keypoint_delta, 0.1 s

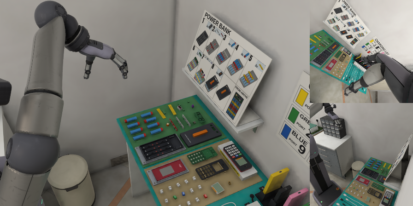R -135 455 620, 0 100 0, 98 0 20, 81, tips 13 -10 103, 18 89 104, 3 90 105, -11 90 102. Base. Camera 1052, 0 67 74, 100 0 0

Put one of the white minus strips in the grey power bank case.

R500500502500500499500501499 B535520560
